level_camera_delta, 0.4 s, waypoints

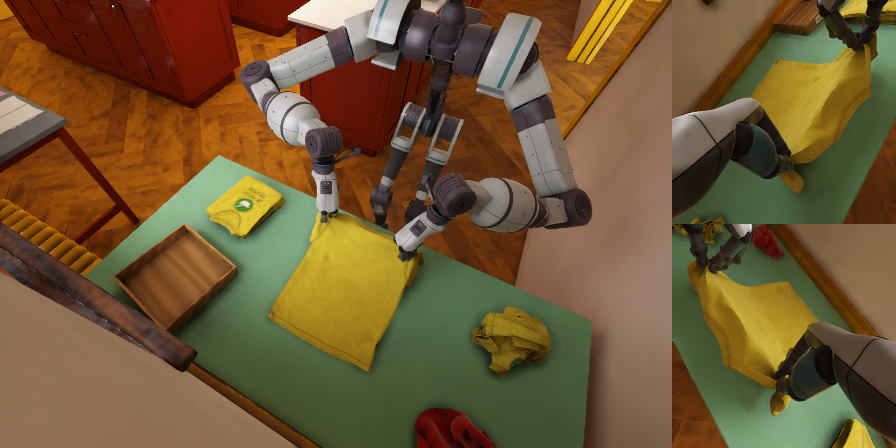R -1 846 641, -1 98 21, -2 21 -98, 0, tips 21 47 154, 30 64 155, 6 61 154. L 248 847 502, 19 98 11, 81 -21 54, 0, tips 19 -43 154, 26 -62 154, 6 -62 154. Base. Camera 974, 2 82 58, 100 -2 0

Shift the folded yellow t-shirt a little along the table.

R509503516510499515500t503524491i498483493m501493496 L509502516493502483500t505474491i503516494m500506497 B500500500
